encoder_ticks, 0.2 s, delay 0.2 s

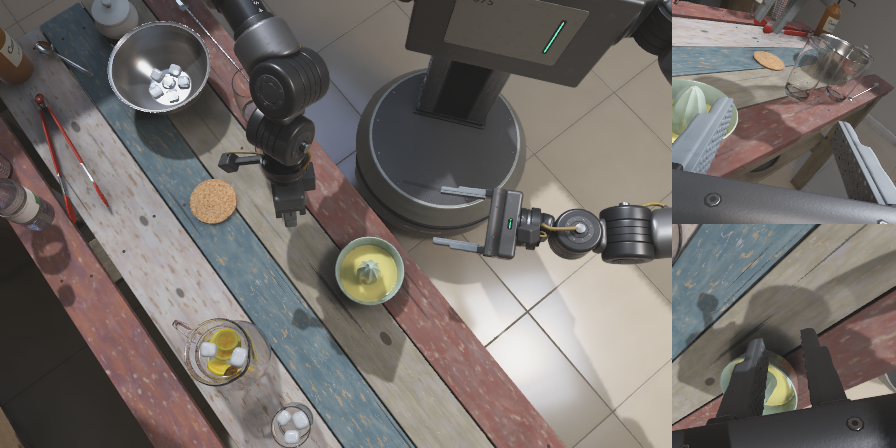R joints -41 143 50 109 -62 20 44, 549 -297 148, 27 6 -96, -88 -40 -27, 27. L joints 92 36 -98 115 -4 8 -83, 492 -40 151, 4 -98 -19, -98 -8 18, 76. Torso joints 573. Camera 787 -155 1073, -25 -6 -97, -25 97 0
1583,3672,2622,3286,1345,2280,2549,27,3094,2461,931,3360,2001,2141,1105,76,573

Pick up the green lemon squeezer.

1534,3667,2605,3324,1484,2175,2139,27,2891,2449,973,3427,2170,1877,1360,76,572
